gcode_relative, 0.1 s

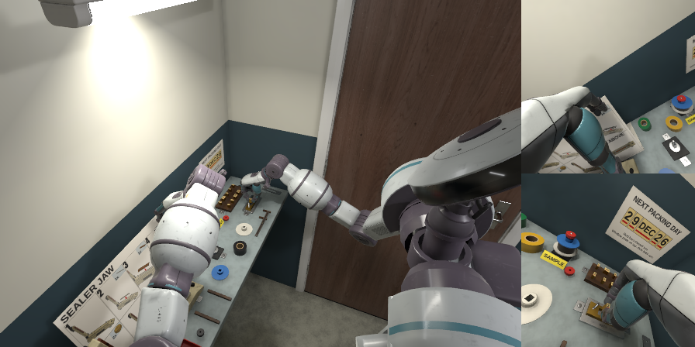R 624 -531 921, 3 -1 -100, 99 -13 4, 0, tips 21 43 153, 24 71 155, 9 56 78. L 687 -95 1150, 0 0 -100, -100 0 0, 119, tips 21 13 152, 30 -130 154, 6 -130 154. Base. Camera 224 475 1884, 26 -75 -60, -94 -34 1

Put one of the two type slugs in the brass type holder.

T1 G91 G1 X0.2 Y0.3 Z-0.8 A0.0 B0.0 C-0.8 S0.0
